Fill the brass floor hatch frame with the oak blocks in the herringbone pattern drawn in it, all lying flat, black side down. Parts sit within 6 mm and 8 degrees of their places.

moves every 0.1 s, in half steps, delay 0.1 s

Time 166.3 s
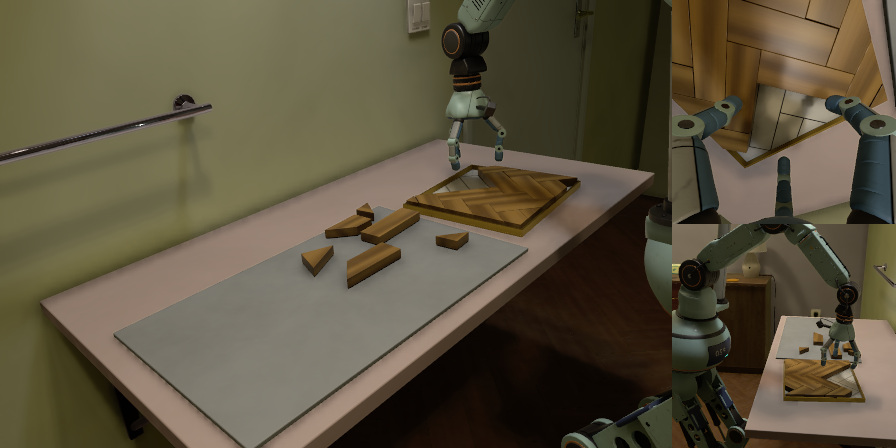C524 R564593550503600492402504518104t500440646i552530647m448530647e599473503

R414502416503472503500
R413504414503470503500
R414508413503470503500
R414514416505470504500
R416520417503472505500
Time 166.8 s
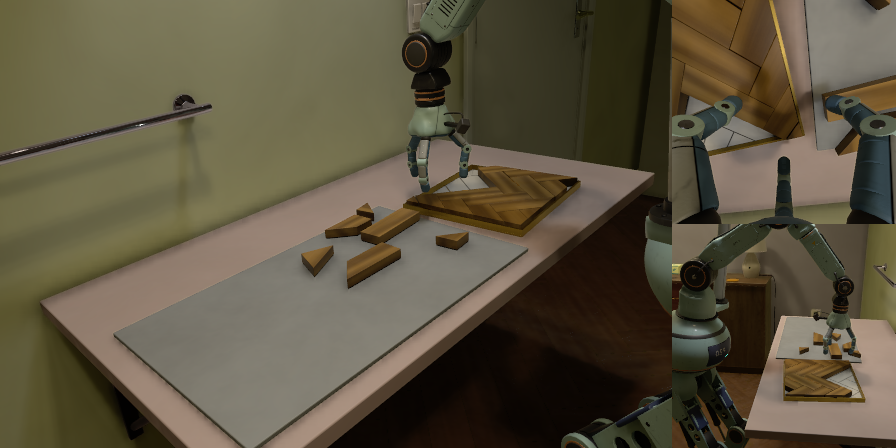C524 R543594529503600497400502493104t500440646i552530647m448530647e587470491

R422522422502474504500
R433522434503478503500
R448522449500482503500
R464520462500486503500
R477514478
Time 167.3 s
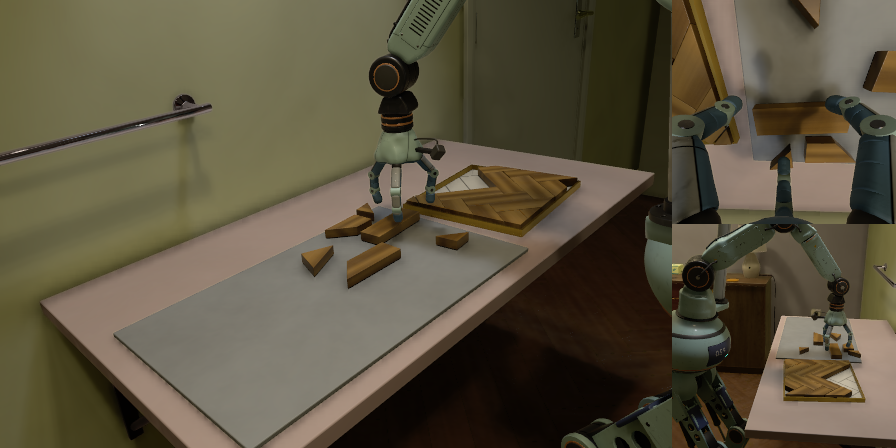C524 R524600510501600500404501471104t500440646i552530647m448530647e575473482

R487508487502496501500
R494504495
hold
hold
hold
R503516500499500502500t500515500i489494500m510494500
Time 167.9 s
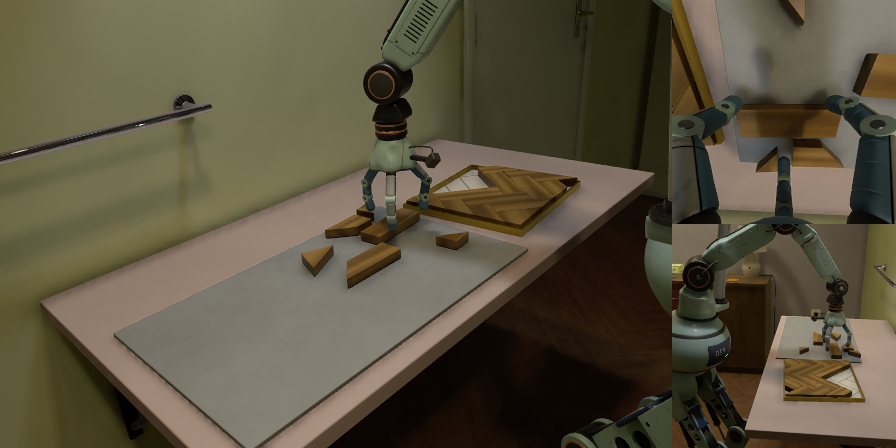C524 R520602507500600501406500467104t500440646i552530647m448530647e573475481

R503530497
R501528498t500511500i490494500m510494500
R500516500t500503500i490494500m510494500
Rt500507500i490494500m510494500
Rt500511500i489494500m511494500
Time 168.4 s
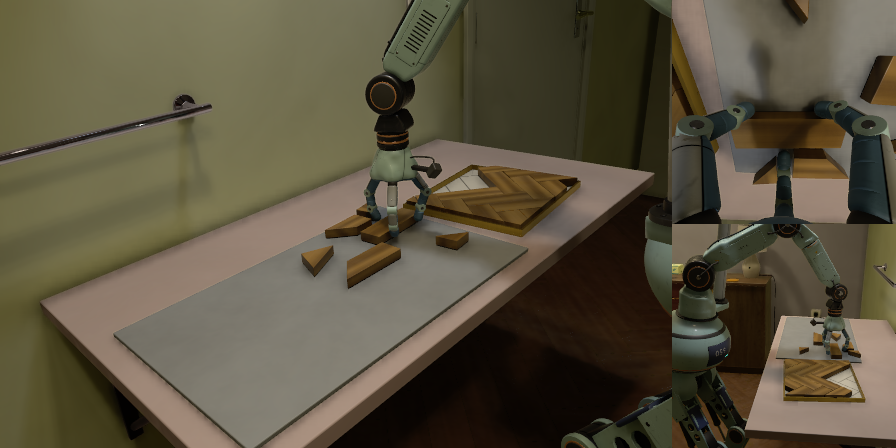C524 R521607506499600500406499467078t500454647i541523647m458524647e571478482

Rt500512500i494497500m510494500
Rt500501500i495498500m500500499
Ri495497499m500500499
Ri494497499
Rt500505499i496498499m506497499
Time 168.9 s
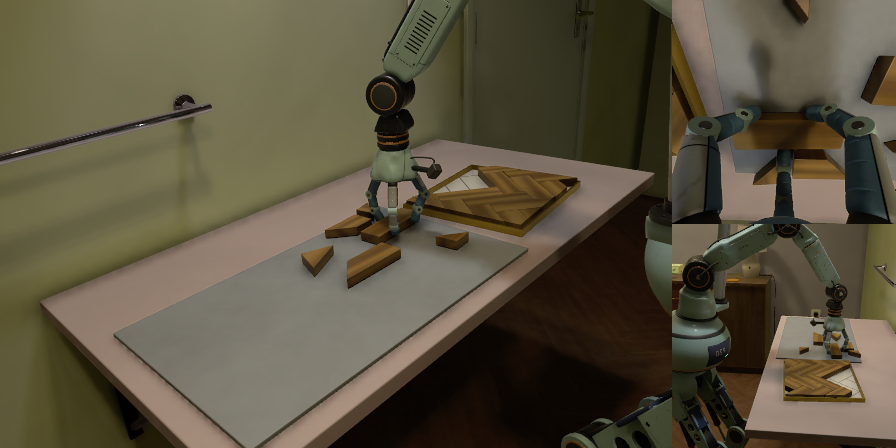C524 R521607506499600500406499467061t500462647i532518647m465520647e571478482

R500490500t500508499i492497498m511495498
R503480500t500509498i491496497m513494497
R506468505500498500500i490495497
R511460512500496500500i490496497m512494497
R522464524500490500500
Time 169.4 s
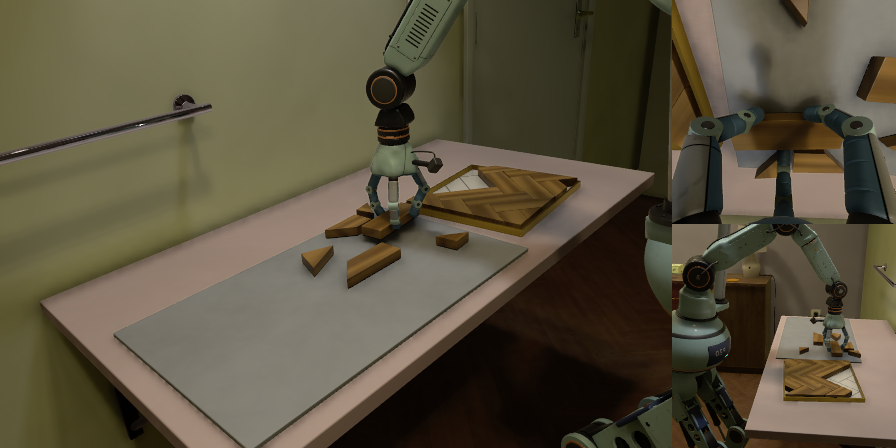C524 R521605506499600500406499467056t500466646i530516646m465519647e573475481

R535474539500484500500
R552486556498478499500i490498498
R566496571498474499500m512493497
R577500585500468500500
R584500593500464500500
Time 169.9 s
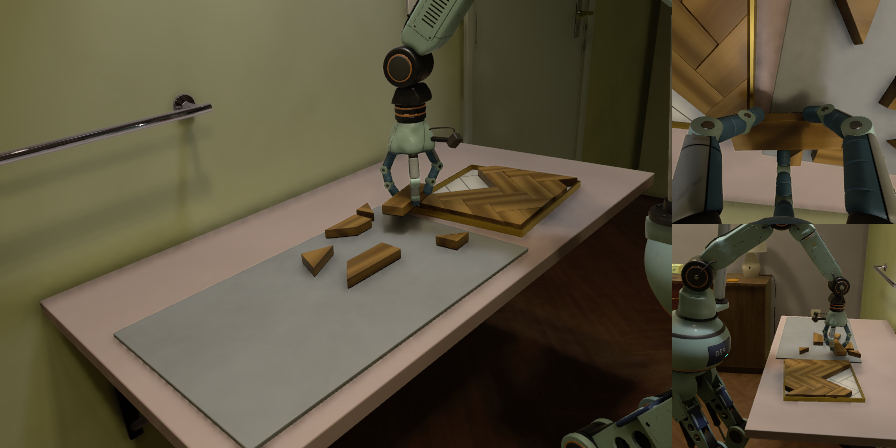C524 R533598519499600499412499452055t500466646i530515646m465519647e581471486

R588498594501464498500
R587500593501464498500
R585502594501464498500
R585506594500464500500
R579508584500466500500
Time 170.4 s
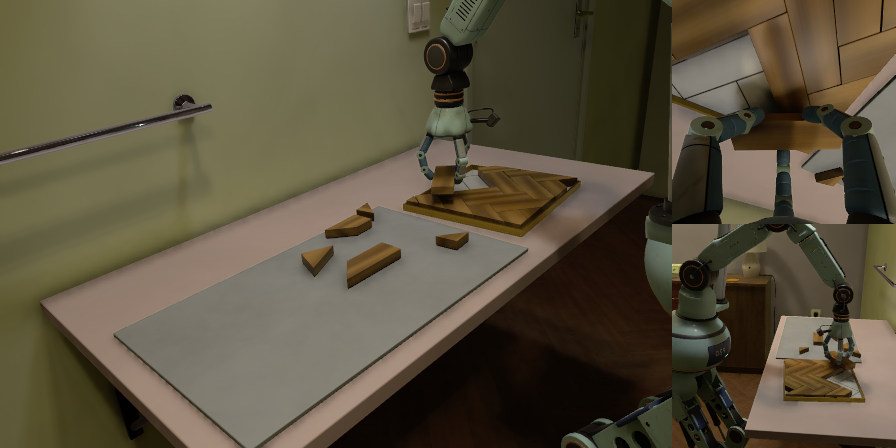C524 R556598545500600500433499426055t500466646i529515646m465519647e593472499

R569510573503470500500i490499498
R551508558503478500500
R538508542501484498500
R524506525501490498500
R514504514500494500500
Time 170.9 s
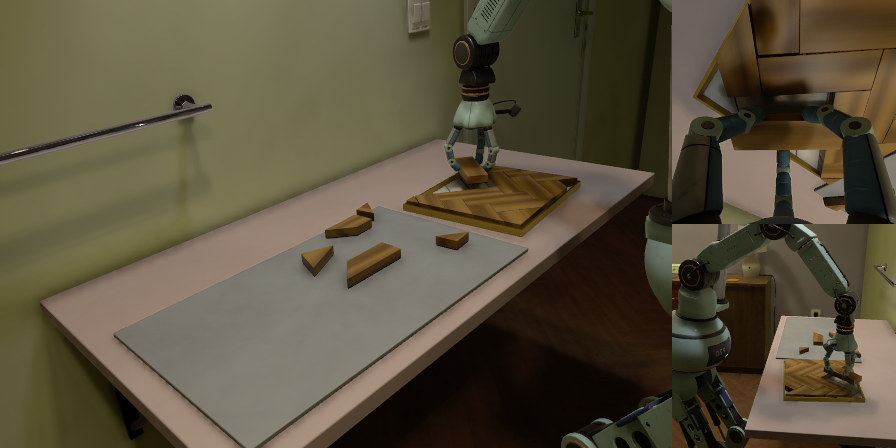C524 R571600562499600500452499412055t500466646i529516646m465519647e602478508

R505502507
hold
hold
hold
hold
R501506498500498500500
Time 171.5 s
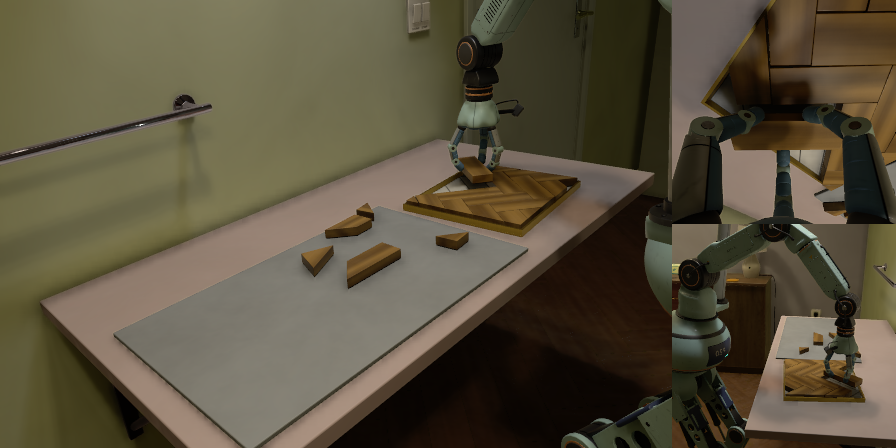C524 R574601565500600500456500410055t500466646i529516646m465519647e603479509

R505512497
R505512497
R503508500499500502500
R503508500
R503508500
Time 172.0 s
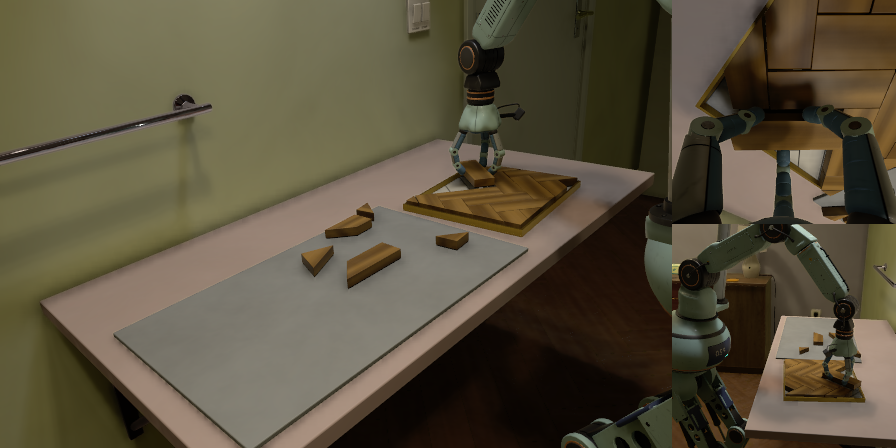C524 R575604564499600499457499410055t500466646i529516646m465519647e603480509

R504506498i490500498
R505504497500500497500
R503504497502500491500
R496504499503500484500t500506499i492495497m513494497
R493504499501500477500
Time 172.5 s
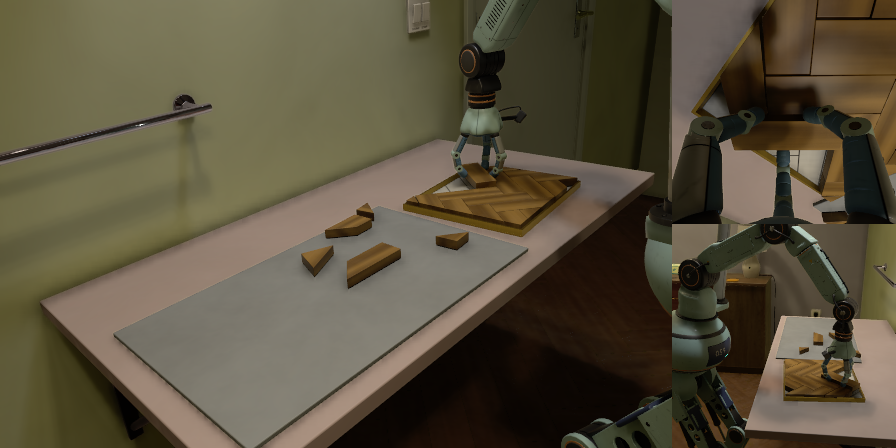C524 R576605564502600500457501410055t500467646i529517647m465519647e602481510

R491504498500500474500
R494504501501500480500i492498498m512493497
R497502500502500488500
hold
hold
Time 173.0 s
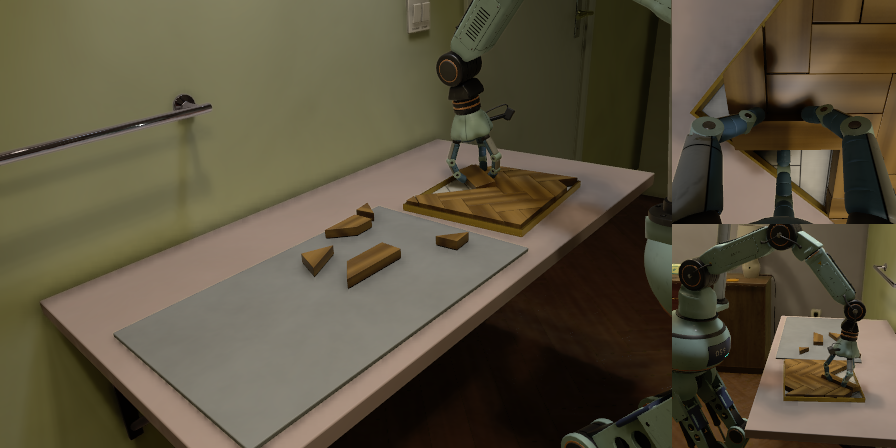C524 R575606564519598501457509410054t500467646i529515646m465520647e596486509

Ri492500498m512492497
hold
R500500500t500504499i494500499m509494498
Rt500501500i498499500m503498500
Rt500499500i501500500m499501500
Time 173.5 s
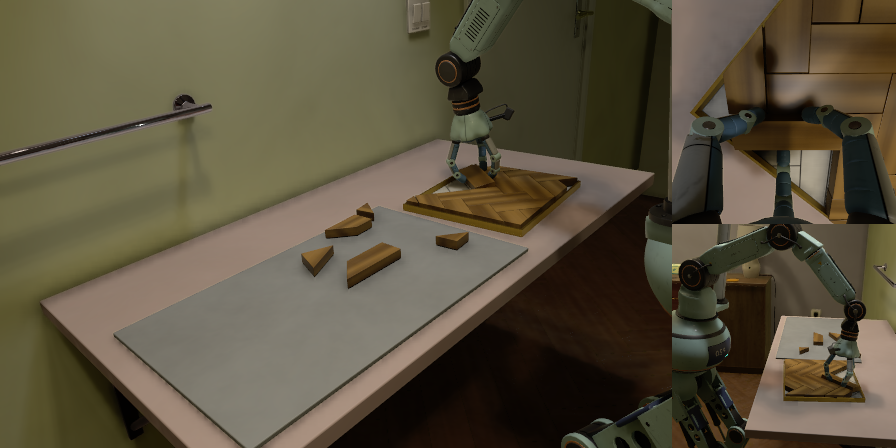C524 R575606564520598501457509410054t500467646i528515646m465519647e596486509

Rt500497500i503501500m498502500
R500498500t500495500i505503500m497502500
R500488500t500482500i515510500m487508499
R498474496t500476500i521513500m482510499
R492458488500504500500i517511500m489507499
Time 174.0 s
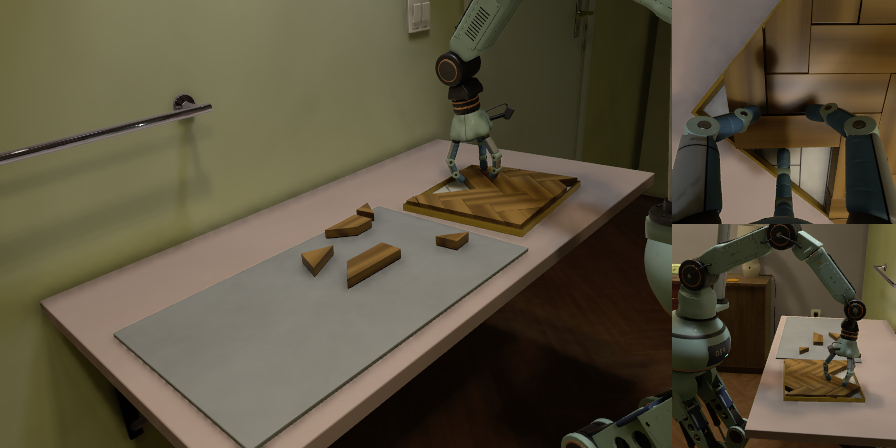C524 R575605564520598501457509410070t500458647i535519646m459523647e596485509

R484448476499506502500
R469454456500512503500
R456466437500518503500
R440480416499522504500
R428492402499526507500
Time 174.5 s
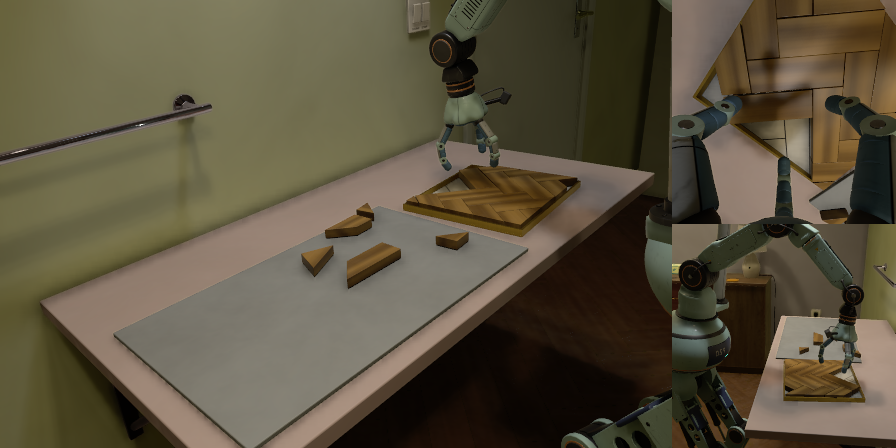C524 R569594555518598500449509414104t500440646i552529646m448530646e595475502

R425500396499528507500
R426500395501528506500
R426500395501528506500
R425500393502528507500
R424500395502528507500
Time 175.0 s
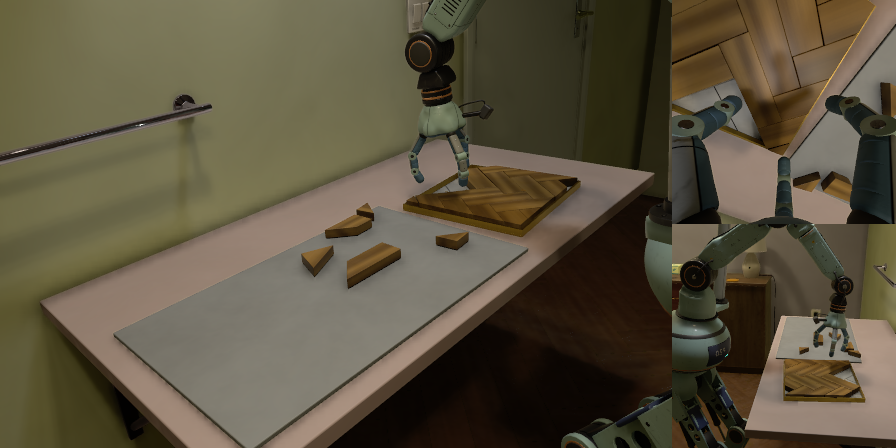C524 R549593527512599497429506430104t500440646i552530646m448530646e587468490

R425502393501528508500
R425506393501528508500
R426508395502528507500
R425514396503528505500
R427520397503528505500
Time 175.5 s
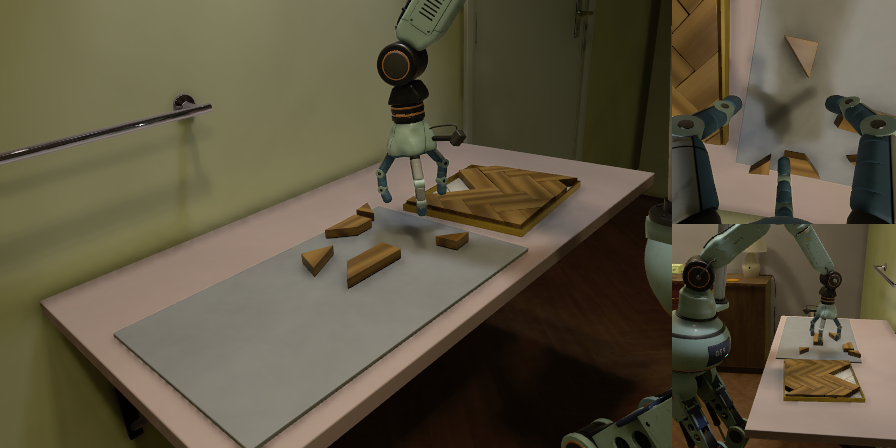C524 R528594498505600497413503451104t500440646i552530646m448530646e577466476

R433522405502526507500
R441522417501522506500
R454520436502516504500
R466520453502512504500
R480514471500508503500
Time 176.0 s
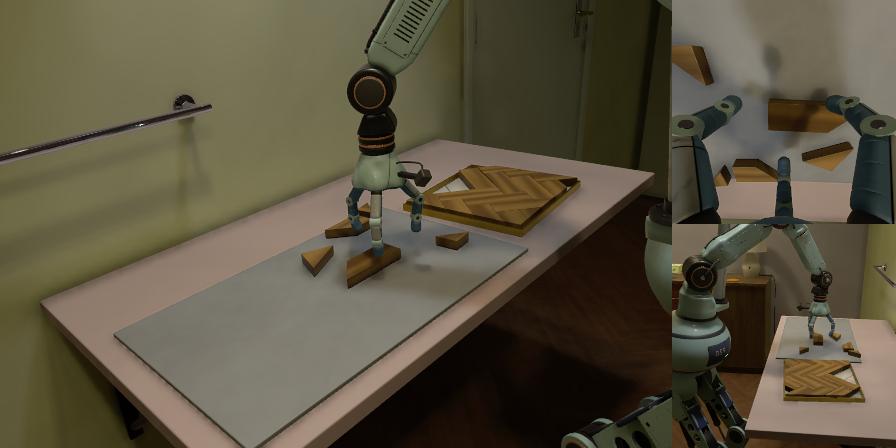C524 R512600474501600500404501471104t500440646i552530646m448530646e567471464

R490510484500504500500
hold
hold
hold
R500516500t500514500i489494500m511494500
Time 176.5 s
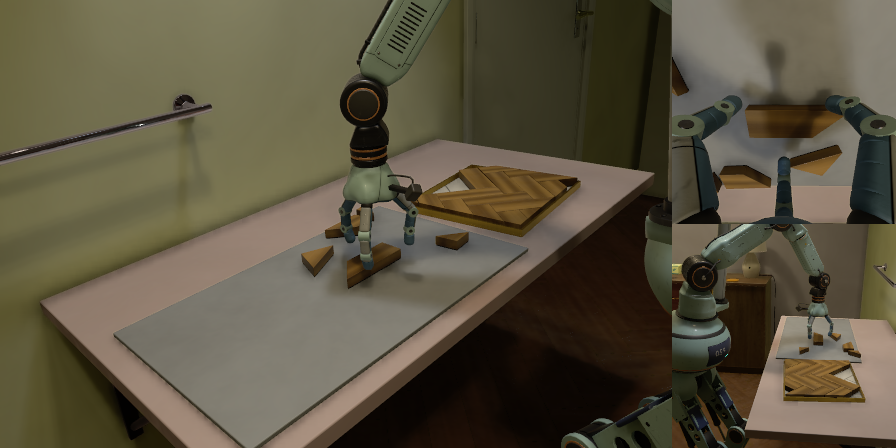C524 R508602469500600500403500475104t500440646i552530646m448530646e564473462

R501532498
R501530498i489494500m511494500
R500516500i489494500m510494500
Rt500504500i490494500m510494500
Rt500511500i490494500m510494500
